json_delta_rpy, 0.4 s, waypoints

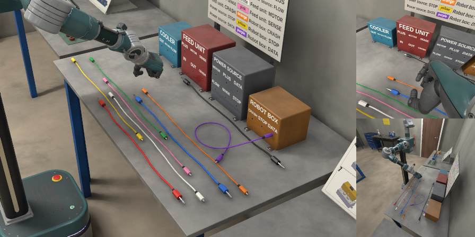R 409 -341 155, -6 43 -90, 100 2 -6, 11, tips 17 29 107, 18 65 108, 6 44 74, -10 40 66, -21 39 59. Base. Camera -220 -1697 989, 40 72 -57, 87 -49 0

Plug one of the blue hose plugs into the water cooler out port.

{"arm": {"position": {"x": 0.3, "y": -0.2, "z": -0.3}, "rotation": {"roll": 0.1, "pitch": 0.0, "yaw": 0.0}, "thumb": {"thumb_x": -0.5, "thumb_y": -0.4, "thumb_z": -0.5}, "index": {"index_x": 0.2, "index_y": 0.2, "index_z": 0.0}, "middle": {"middle_x": 0.0, "middle_y": -0.1, "middle_z": -0.1}, "ring": {"ring_x": -0.1, "ring_y": -0.1, "ring_z": 0.0}, "little": {"little_x": -0.4, "little_y": 0.3, "little_z": -0.2}}, "base": {"forward": 1.7, "left": 69.0, "turn_left": 0.1}}
